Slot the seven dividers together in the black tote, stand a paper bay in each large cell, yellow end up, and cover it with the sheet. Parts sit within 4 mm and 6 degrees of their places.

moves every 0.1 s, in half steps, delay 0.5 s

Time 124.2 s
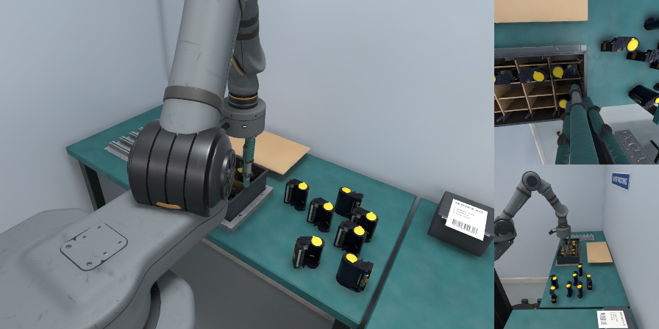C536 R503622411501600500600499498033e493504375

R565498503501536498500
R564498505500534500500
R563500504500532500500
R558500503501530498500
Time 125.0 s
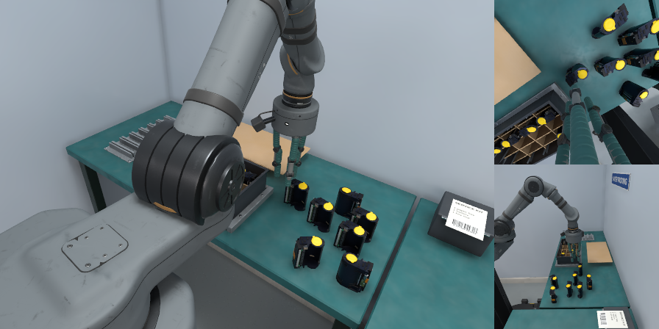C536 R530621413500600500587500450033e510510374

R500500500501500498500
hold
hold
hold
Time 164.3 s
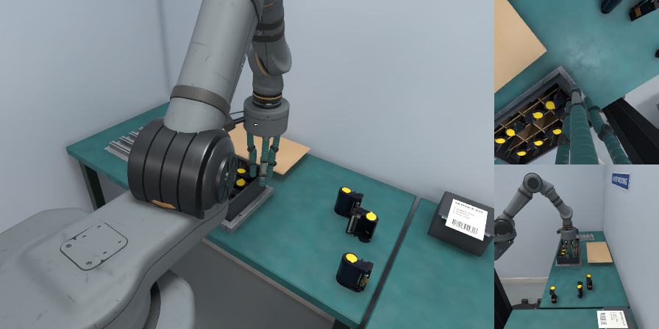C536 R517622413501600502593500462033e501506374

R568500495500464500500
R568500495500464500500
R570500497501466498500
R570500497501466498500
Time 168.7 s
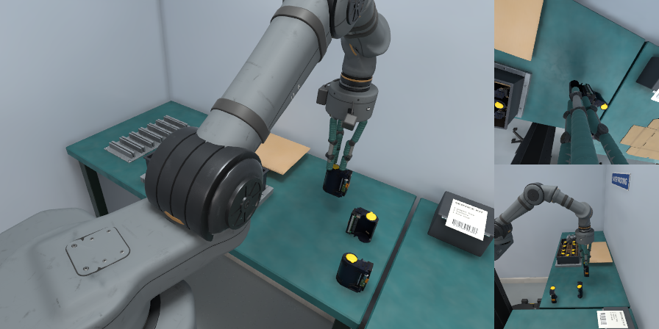C536 R548607414501600501589498547021e519512369

R393492522499502502500
R395494523500502500500
R396494522500502500500
R394494520
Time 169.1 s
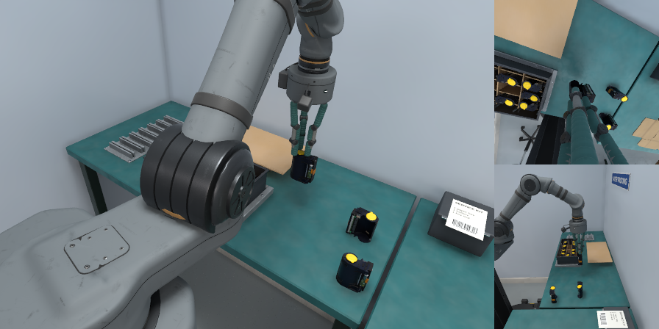C536 R526603419502600501589498545021e505505370

R396496522500502500500
R400500519
R407504519499502502500
R432508515
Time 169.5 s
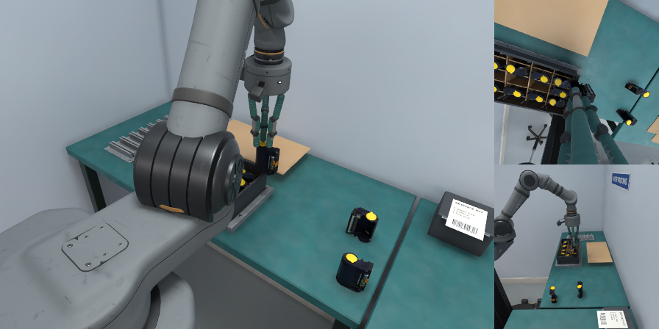C536 R503602424502600501590498544021e492501372

R460512509
R483508503502500501500
hold
hold
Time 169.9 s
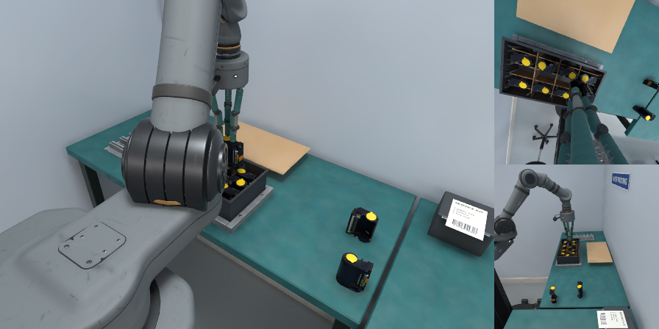C536 R482602428502600500591498543021e479501376

hold
hold
hold
hold
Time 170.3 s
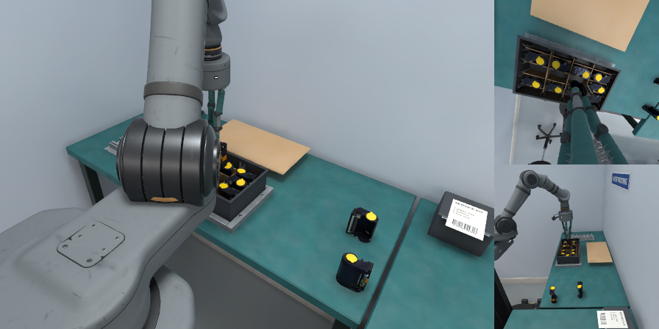C536 R478604429501600501591498542021e476501377

R500520500
R500540500500502500500
R502558501
R501568498
R501570498
R500566500
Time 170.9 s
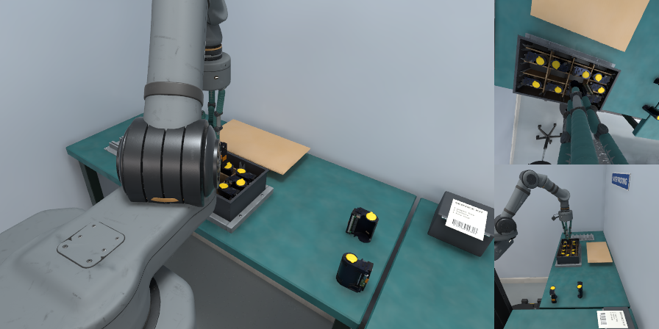C536 R478607429501600501591499542021e477502378

R500550500
R498534499
R501516498
hold
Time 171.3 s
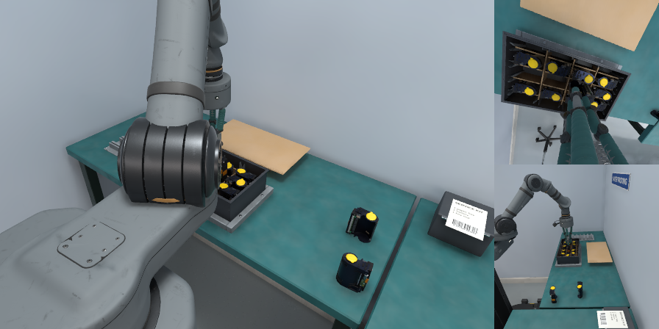C536 R479621429501600500591499542021e477508384

hold
R500504500500500500510
R500504500500500500505
hold
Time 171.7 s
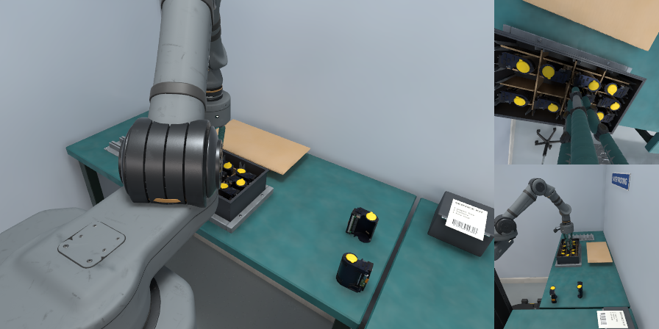C536 R478627429501600501591499542021e477512387

hold
R504498498
R506486494
R521480480
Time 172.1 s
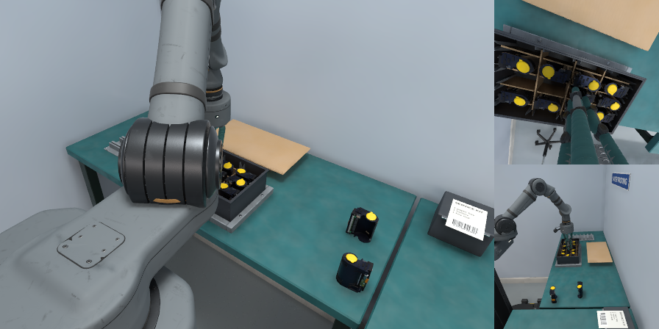C536 R478627429501600501591499542025e477512387

R544480457500498500500
R565486440500498500507
R576490431500498500500
R577494429500496500500
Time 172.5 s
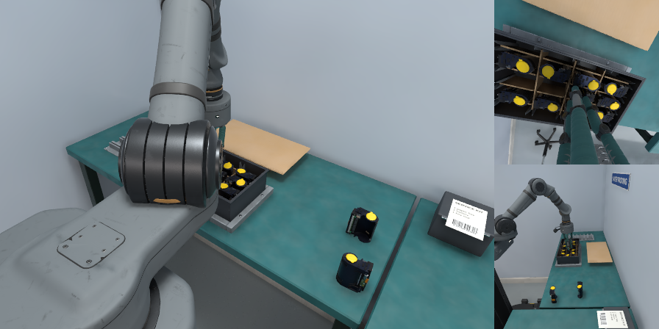C536 R479625428501600501591499542026e478511386

R575496428
R576496426497498501500
R578498427497498501500
R578500427
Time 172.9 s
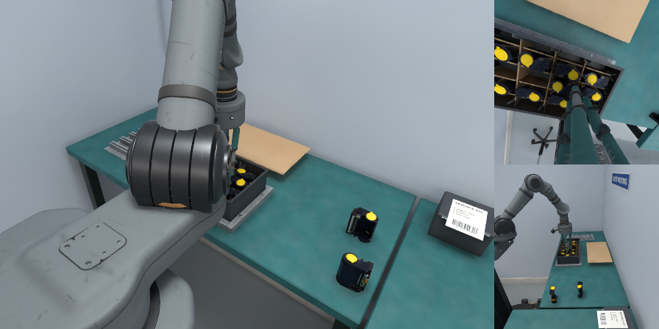C536 R491623417501600502590498543033e486505377

R575500428498498499500
R575498428498496499500
R578498427
R578498427500498500500
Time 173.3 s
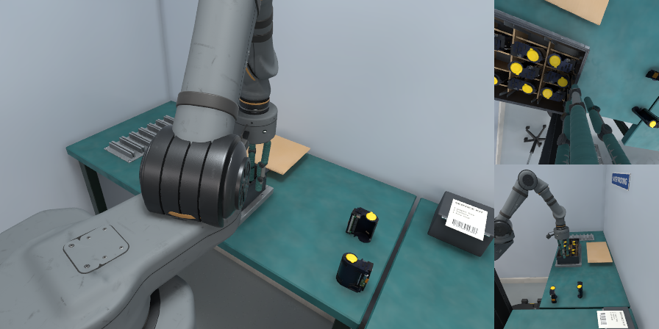C536 R510622399501600501589499545033e498501367

R578500427500498500500
R576500426
R577500429498498499500
R576498431498496499500
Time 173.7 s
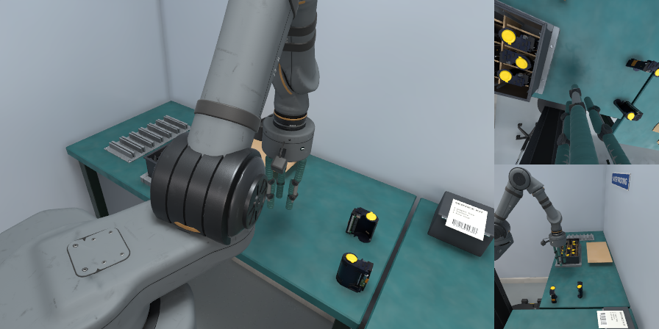C536 R527622383501600501588499547033e509499356

R571498434
R559500445500498500500
R540500462
R523500477
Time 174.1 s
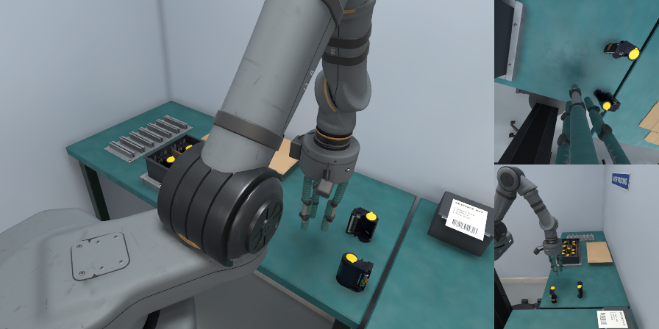C536 R544621367501600501587499549033e521498345

hold
hold
hold
hold
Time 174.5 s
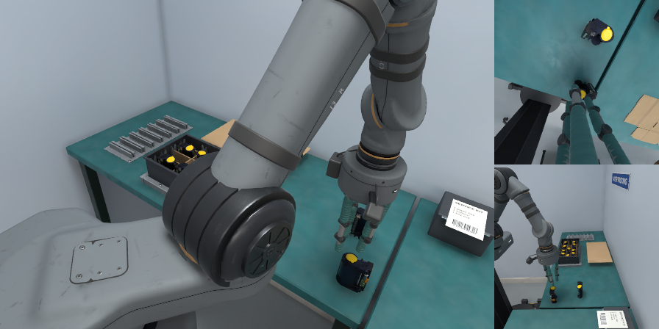C536 R555621357500600501587499550033e529499335

R502500501
hold
R500500500
hold
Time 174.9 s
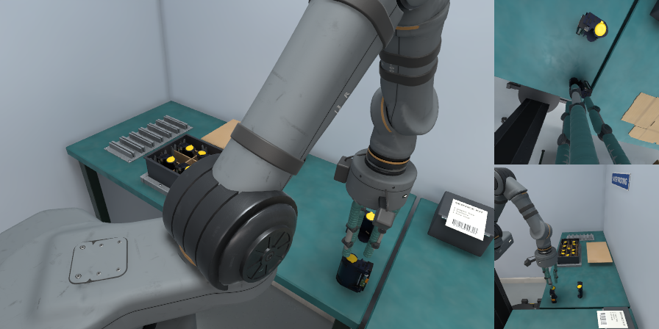C536 R555621356501600501587499550033e529499335

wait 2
R500514500
R497530501499498502500
R497534501
R500526500
R498514499
